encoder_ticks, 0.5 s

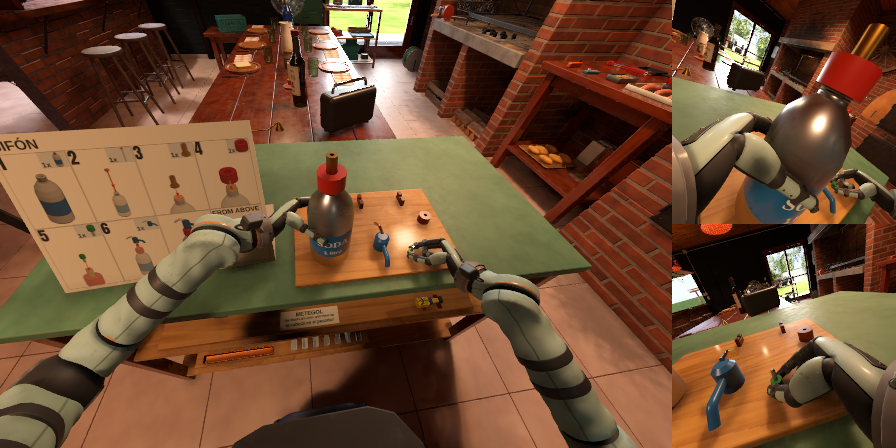R joints -2 34 6 132 51 -53 85, 471 -253 22, 44 75 -50, 86 -51 0, 4, tips 13 27 104, 13 49 105, 5 37 59. L joints 47 33 -33 113 68 -46 85, 504 -48 120, -19 -93 -31, -98 20 0, 81, tips 12 11 103, 17 -89 104, 3 -89 105. Torso joints 157. Base. Camera 204 -14 465, 64 -12 -76, -14 -99 3
2027,2435,2118,3549,2630,1444,3018,4,13,27,104,13,49,105,5,37,59,2585,2428,1673,3337,2825,1530,3018,81,12,11,103,17,-89,104,3,-89,105,157,0,0,2048

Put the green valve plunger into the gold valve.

2018,2419,2142,3588,2591,1513,2967,0,14,37,101,15,38,102,5,37,55,2585,2428,1673,3337,2826,1529,3020,72,13,0,106,16,-81,106,3,-84,106,157,0,0,2048
